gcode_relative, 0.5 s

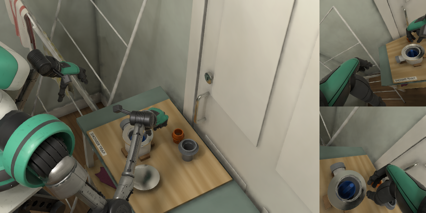R 498 -187 143, 6 4 -100, 97 24 7, 13, tips 14 30 125, 25 58 126, 6 58 125, -10 41 61, -21 40 56. L 360 57 291, 0 0 -100, -100 0 0, 96, tips 15 12 123, 21 -106 124, 4 -106 125, -13 -107 122, -28 -104 102. Base. Camera -467 -970 1621, 53 41 -74, 64 -77 3

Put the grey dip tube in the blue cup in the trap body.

T1 G91 G1 X49.4 Y-99.0 Z-0.7 A-1.8 B2.0 C17.3 S71.8
T1 M100 (thumb) 0.6 -27.0 -0.6
T1 M100 (index) -1.0 28.0 -0.7
T1 M100 (middle) 0.0 29.7 -0.4
T1 M100 (ring) 0.0 0.0 1.9
T1 M100 (little) -0.1 -1.0 2.1
